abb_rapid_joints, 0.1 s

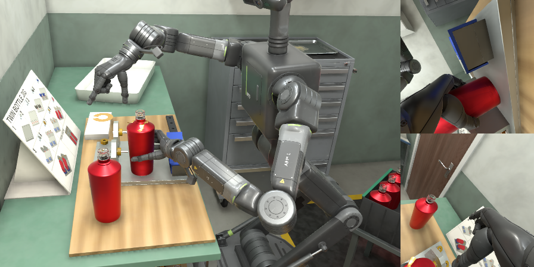R joints 103 15 -77 87 63 -70 47, 566 72 288, 18 10 -98, 86 47 21, 71, tips 15 -12 123, 15 106 124, 6 44 75, -10 40 66, -22 39 60. L joints 34 46 -46 121 62 -29 -88, 476 57 96, 89 -33 -33, 36 93 4, 71, tips 15 -3 125, 20 -92 128, 3 -85 126, -13 -89 121, -29 -104 103. Torso joints 248. Base. Camera 554 1194 762, -21 -86 -46, -98 21 5
T_ROB_R: MoveAbsJ [103.2,14.6,-77.4,87.3,62.7,-70.2,47.4], vmax, fine, tool0;
T_ROB_R: g_MoveTo 71.4;
T_ROB_R: Set_thumb [15.0,-11.8,122.8];
T_ROB_R: Set_index [14.7,105.6,123.6];
T_ROB_R: Set_middle [6.3,43.6,74.6];
T_ROB_R: Set_ring [-9.7,40.0,66.0];
T_ROB_R: Set_little [-21.5,39.0,59.5];
T_ROB_L: MoveAbsJ [34.0,46.3,-46.1,121.4,61.6,-29.5,-87.8], vmax, fine, tool0;
T_ROB_L: g_MoveTo 70.7;
T_ROB_L: Set_thumb [14.6,-2.9,125.2];
T_ROB_L: Set_index [20.3,-91.7,127.9];
T_ROB_L: Set_middle [3.4,-85.5,126.5];
T_ROB_L: Set_ring [-12.6,-89.4,121.4];
T_ROB_L: Set_little [-29.0,-103.8,102.7];
Set_torso [247.7];
Set_base [0.0,0.0,0.0];

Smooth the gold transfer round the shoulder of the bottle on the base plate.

T_ROB_R: g_MoveTo 72.0;
T_ROB_R: Set_thumb [14.8,-12.5,122.9];
T_ROB_R: Set_index [14.7,105.9,123.9];
T_ROB_R: Set_middle [6.3,43.5,74.6];
T_ROB_R: Set_ring [-9.8,39.9,66.2];
T_ROB_R: Set_little [-20.5,38.8,59.5];
T_ROB_L: MoveAbsJ [34.4,46.0,-46.0,121.5,61.2,-30.5,-87.2], vmax, fine, tool0;
T_ROB_L: g_MoveTo 55.7;
T_ROB_L: Set_thumb [13.9,-54.2,116.1];
T_ROB_L: Set_index [21.2,-69.4,128.9];
T_ROB_L: Set_middle [4.9,-65.1,122.1];
T_ROB_L: Set_ring [-12.6,-89.5,121.4];
T_ROB_L: Set_little [-29.0,-101.4,104.2];
Set_base [0.0,-0.1,0.0];
